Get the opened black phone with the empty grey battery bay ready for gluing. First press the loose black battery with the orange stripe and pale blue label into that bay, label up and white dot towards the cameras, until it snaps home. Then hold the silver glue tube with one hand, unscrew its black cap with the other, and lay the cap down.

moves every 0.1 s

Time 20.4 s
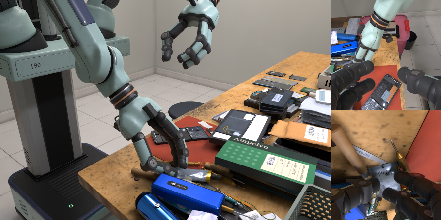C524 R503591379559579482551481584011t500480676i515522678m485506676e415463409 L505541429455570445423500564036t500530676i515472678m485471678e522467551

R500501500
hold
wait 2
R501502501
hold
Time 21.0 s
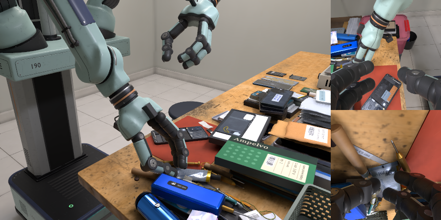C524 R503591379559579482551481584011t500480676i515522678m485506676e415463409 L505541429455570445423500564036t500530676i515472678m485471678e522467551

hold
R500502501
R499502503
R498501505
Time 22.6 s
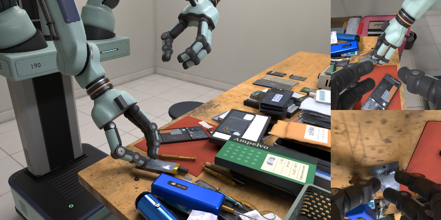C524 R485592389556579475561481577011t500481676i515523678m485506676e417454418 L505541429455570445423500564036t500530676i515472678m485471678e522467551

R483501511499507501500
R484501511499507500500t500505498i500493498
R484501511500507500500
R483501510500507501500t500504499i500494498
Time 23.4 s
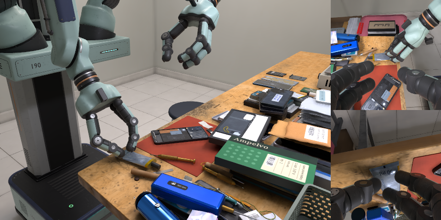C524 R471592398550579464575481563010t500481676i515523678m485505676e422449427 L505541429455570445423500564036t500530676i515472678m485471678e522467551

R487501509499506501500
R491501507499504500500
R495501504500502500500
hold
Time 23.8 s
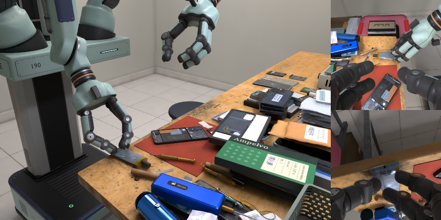C524 R467592401548578461579481559010t500482676i515523678m485505676e424449429 L505541429455570445423500564036t500530676i515472678m485471678e522467551

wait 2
R500500500500500500500t500504498i500493498m500501500
Rt500499500i500497499m500509501
Rt500494501i500500499m500516502
Rt500493501i500501500m500518502
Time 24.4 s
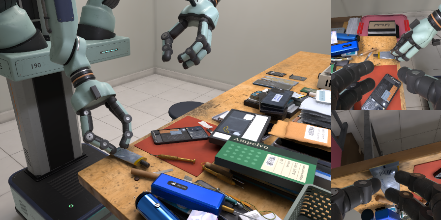C524 R467592401548579461579481558014t500480676i515522678m485512677e424449429 L505541429455570445423500564036t500530676i515472678m485471678e522467551

Rt500493501i500502500
hold
Rt500499500
hold
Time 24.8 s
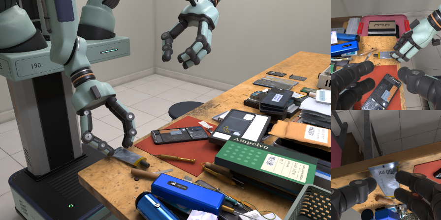C524 R467592401548579461579481558028t500474677i515524678m485524678e424449430 L505541429455570445423500564036t500530676i515472678m485471678e522467551

R500498500
R500495500
R501490500500500501500
R502485499500499502500
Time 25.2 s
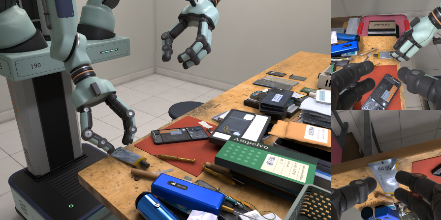C524 R467589401547579461579482558028t500474677i515524678m485525678e423447431 L505541429455570445423500564036t500530676i515472678m485471678e522467551

R504485496502497504500
R507490495504495509500
R509494493506493512500
R510496493507492514500
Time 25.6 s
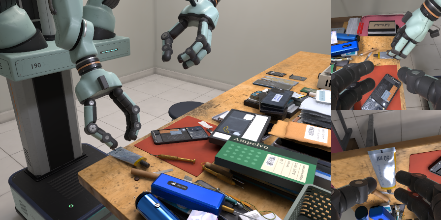C524 R470585399539587470576488564028t500474677i515524678m485525678e420441434 L505541429455570445423500564036t500530676i515472678m485471678e522467551

R510496492507492514500
R510496492506492514500
R511497492506492514500
R510497492507492514500
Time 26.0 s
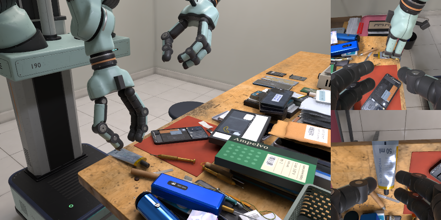C524 R474584395523595481569497572028t500474677i515524678m485525678e422441436 L505541429455570445423500564036t500530676i515472678m485471678e522467551

R509498493506493512500
R507498495505494509500
R504499498503496506500
R501500499
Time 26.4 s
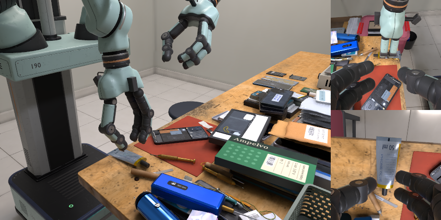C524 R476583394513599489563500577028t500474677i515524678m485525678e424444435 L505541429455570445423500564036t500530676i515472678m485471678e522467551

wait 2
Rt500497501i500504501m500503501
R500499500t500481506i500519505m500519505
Rt500461506i500537505m500542505
Rt500447501i500555501m500550501
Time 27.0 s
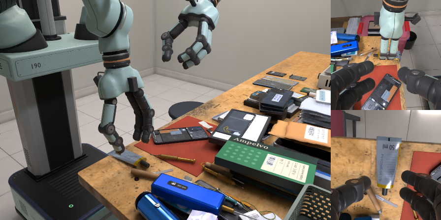C524 R476583394513599489564500577062t500457682i515541683m485542683e424444435 L505541429455570445423500564036t500530676i515472678m485471678e522467551

Rt500451495i500550496m500548495
Rt500469494i500532494m500531494
Rm500516496
Ri500504498
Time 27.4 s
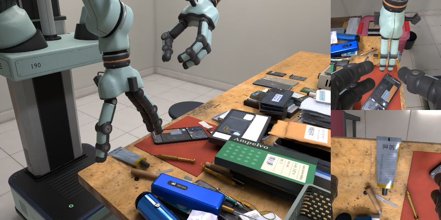C524 R476583394513599489564500577152t500409678i515589679m485589679e424444435 L505541429455570445423500564036t500530676i515472678m485471678e522467551

Rt500498499
Rt500503499i500497500m500497500 L500499500498503498500t500497500i500504500m500503500
R500501500t500506500i500493500m500493500 L500499500494508493500t500495500i500505500m500504500
Rt500509500i500490500m500491500 L500500500490516488500i500505500m500504500
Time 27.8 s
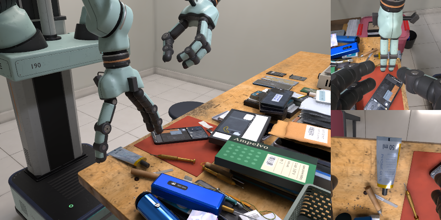C524 R476583394513599489564500577152t500412677i515586678m485587679e424445435 L505541429455570445426506567032t500528676i515474678m485473678e522467552

R500502500t500510499i500490499m500490499 L499500500486523483500t500496500m500504500
R500502500t500509499i500490499m500490499 L500500499483527479500t500498499i500503499
R500502500t500508500i500490500m500490500 L500500500482528478500t500499500i500501500m500501500
R500502500t500507500i500489500m500490500 L500500500482528478500i500501500
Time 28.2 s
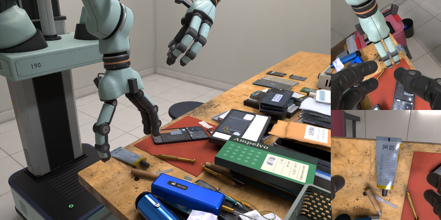C524 R476584394513599489564500577127t500423677i515573678m485574678e425445435 L505541429455570445462540583024t500524676i515478678m485477678e524472553

Rt500506500i500489500m500489500 L499500500483528478500t500496499i500503499m500502499
R500502500t500507500i500488500m500489500 L500500500483528479500t500500501i500501500m500501500
R500502499t500507500i500489500m500489500 L500499500482528479500i500499500e505515504
R501502500500501500500t500508500i500488500m500489500 L500500500482528479500t500502501
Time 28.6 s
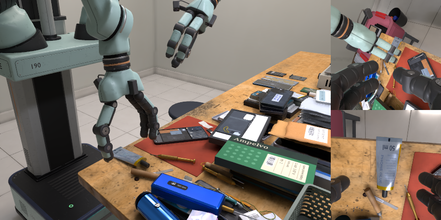C524 R476585394513599489564500577106t500431677i515560678m485561678e425446434 L505541429455571446513566574023t500523677i515479678m485477678e526478554

R501502500t500508500i500488500m500488500 L500500500482527478500
R500502500t500509500i500488497m500488499 L500500500482527478500
Rt500509500i500488492m500488494 L500500500482528478500
R500502500t500509500i500489488m500488489 L499500500482528479500e504516501
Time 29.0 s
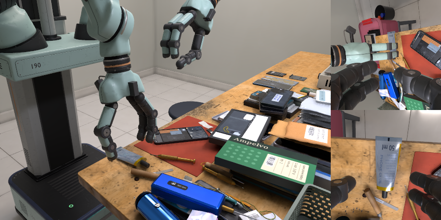C524 R477586394513599489564500577081t500442677i515545675m485546677e425446434 L505541429455571445560569541024t500524677i515478678m485477678e528483555

Rt500509500i500490485m500489485 L500500500482528479500
R500502500t500509498i500496493m500496493 L500500500482528478500
R500502500t500510492i500496494m500497492 L500499500482528478500
R500502499t500511488m500497496 L499500500483528478500
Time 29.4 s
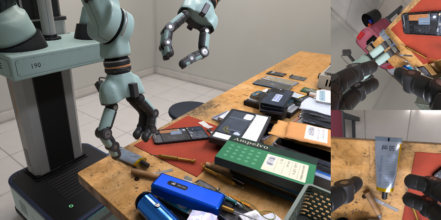C524 R477587394513599489564501577060t500453675i515535662m485536664e426447434 L505541429455570445586550493024t500524677i515478678m485477678e529488556

R500502499t500511484m500497496 L500500500482528478500
R500502500t500508493m500499499 L500500500482528479500
Rt500501502i500498499m500497499 L500500500482528479500e502514500
R501501500t500498502i500501500m500499500 L500500500484525481500
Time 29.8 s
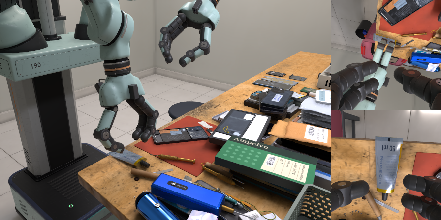C524 R477587393513599489564500577047t500464663i515533660m485534660e426447434 L505541429455570445584514448024t500524677i515478678m485477678e529492556

R500502500t500501496 L500500500488519485500
R500502500t500501497i500499500 L500500500492512490500
Rt500500497i500500501m500501500
Rt500501498i500500501
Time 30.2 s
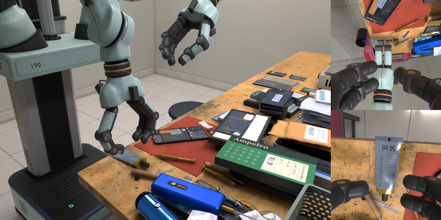C524 R477588393513599489564500577046t500464661i515533660m485533660e426448434 L505541429455571445573494432024t500524677i515478678m485477678e530494556

R500500500i500501500 L500500500500500500500
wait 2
R500501500
R500502500
R500503500
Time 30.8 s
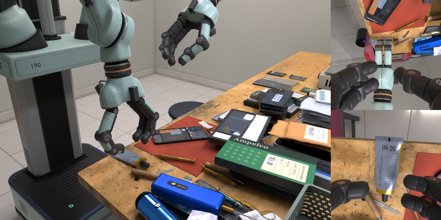C524 R477589393513599489564500577046t500465659i515534660m485533660e427448433 L505541429455571445573494432024t500524677i515478678m485477678e530494556

R500504500
R500505501
R500506501
R500506500
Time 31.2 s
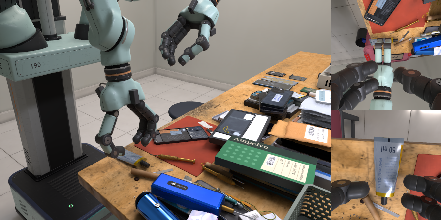C524 R477591394513599489564500577046t500465659i515534660m485533660e427450433 L505541429455571445573494432024t500524677i515478678m485477678e530494556

R500505499
R500505500
R500505500
R499506500
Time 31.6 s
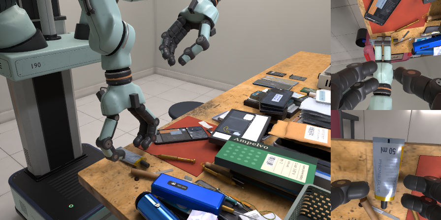C524 R477593393513599489564500577046t500465659i515534660m485533660e428451432 L505541429455571445573494432024t500524677i515478678m485477678e530494556

R499506500
R499506500
R500505500
R500505500
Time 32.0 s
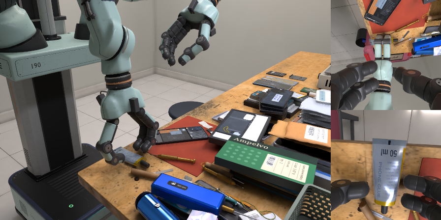C524 R477596393513599489564500577046t500465659i515534660m485533660e429453432 L505541429455571445573494432024t500524677i515478678m485477678e530494556

R500505500
R500505500
R500505500
R500505500
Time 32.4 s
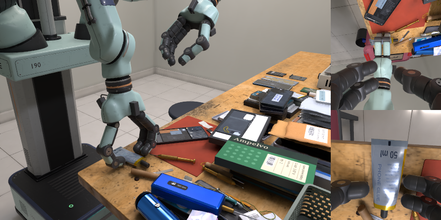C524 R477598393513599489564500577046t500465659i515533659m485533660e430455431 L505541429455571445573494432024t500524677i515478678m485477678e530494556

R500505500
R500499500
R499499499500500500500i500501503
Ri500501502
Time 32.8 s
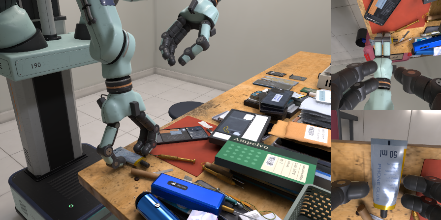C524 R477598393513599489564500577046t500465659i515534660m485533660e429455431 L505541429455571445573494432024t500524677i515478678m485477678e530494556

Ri500500501
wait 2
Rt500501500i500497500m500497500
Rt500504500i500495500m500495500
Rm500495500
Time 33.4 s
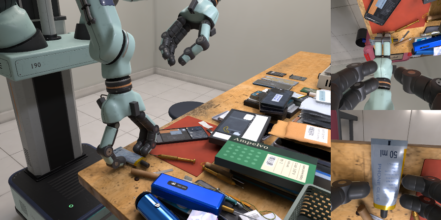C524 R477598393513599489564500577041t500467659i515531660m485530660e429455430 L505541429455571445573494432024t500524677i515478678m485477678e530494556

Rt500504500i500495500m500495500
Rt500505500i500495500m500495500
Rm500495500
Rt500504500i500496501m500495500
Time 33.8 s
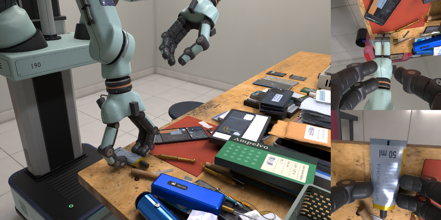C524 R477598393513599489564500577032t500471659i515527660m485525660e429455430 L505541429455571445573494432024t500524677i515478678m485477678e530494556

Rt500498500i500501501m500495500
Rt500500499i500499500m500499500
Rt500503498i500498499m500498499
Rm500499499
Rt500504499i500497500m500498499
hold
Ri500497499
Rm500497499
Ri500497499
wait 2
R500498500
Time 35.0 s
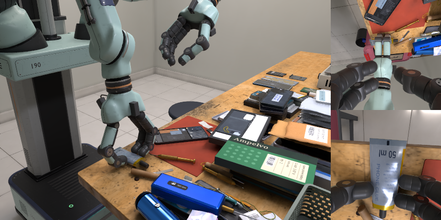C524 R477598393513599489564500577031t500471659i515526660m485523660e429455431 L505541429455571445573494432024t500524677i515478678m485477678e530494556

R500496500
R500493500
R500489500t500504498i500497499m500496498
R500481501
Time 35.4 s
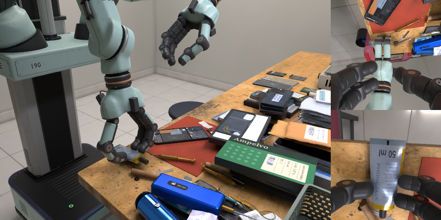C524 R477594393513599489564500577030t500471659i515526660m485523660e428453431 L505541429455571445573494432024t500524677i515478678m485477678e530494556

R501475501500500499500t500505498i500496499
R501477503497496497500
R501485503494492494500t500506498i500495499m500494498
R501492504493489492500
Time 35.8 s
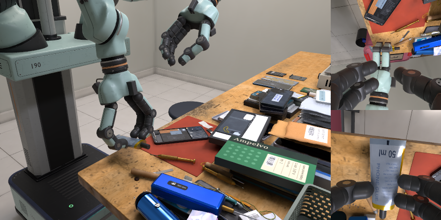C524 R477586394520597485558501581030t500472659i515525660m485523660e424445434 L505541429455570445573494432024t500524677i515478678m485477678e530494556

R501495504492487490500t500508497i500494498m500493497
R501496504491486490500
R501495505491487490500
R501496505492487490500t500509496i500493497m500492496
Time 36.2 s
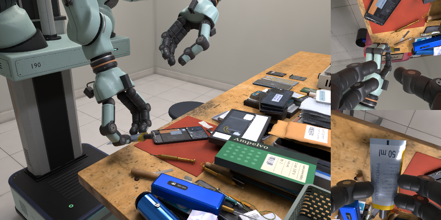C524 R479584396537590479541504591029t500472659i515525660m485523660e420442432 L505541429455570445573494432024t500524677i515478678m485477678e530494556

R501496505492487489500
R501496504492487489500t500511496i500492497m500491496
R501496505491487489500
R501497505491487490500e492506484
